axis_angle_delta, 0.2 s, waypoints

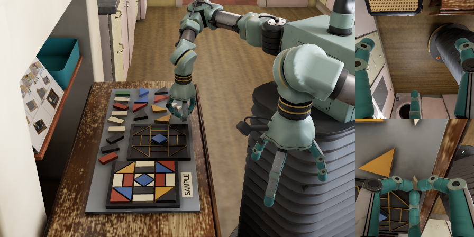R 291 -391 787, 0 0 -100, -63 77 0, 10, tips 0 -12 133, 11 7 133, -12 6 133. L 465 275 1052, 0 0 -100, 0 -100 0, 142, tips 0 82 147, 71 -41 147, -71 -41 147. Base. Camera 1002 745 1600, -44 -73 -52, -86 51 1

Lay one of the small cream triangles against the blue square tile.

right position: 4.0 1.7 1.5; rotation: 0.02 0.07 1.00 1.5; gripper: 0.0; thumb: 0.0 0.3 -0.2; index: -0.5 -0.3 -0.3; middle: 0.5 -0.2 -0.3
left position: 0.0 0.0 0.0
base: 0.0 0.0 0.0
